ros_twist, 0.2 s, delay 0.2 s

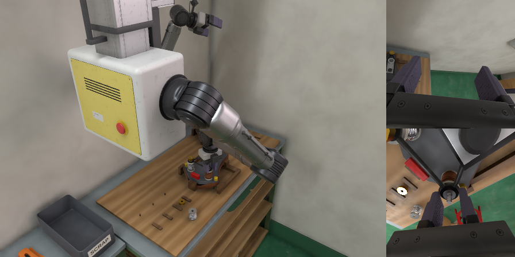R 358 -56 140, 0 0 -100, 91 -42 0, 30. L 624 128 691, 82 -42 -39, -20 -85 49, 94. Base. Camera -518 -653 972, 68 53 -51, 61 -79 -1

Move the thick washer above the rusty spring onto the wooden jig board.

right_twist: {linear: {x: 0.000, y: 0.000, z: 0.000}, angular: {x: 0.00, y: 0.00, z: 0.00}}
right_gripper: {position: 0.012}
left_twist: {linear: {x: 0.000, y: 0.000, z: 0.000}, angular: {x: 0.00, y: 0.00, z: 0.00}}
left_gripper: {position: 0.094}
cmd_vel: {linear: {x: 0.000, y: 0.000}, angular: {z: 0.00}}
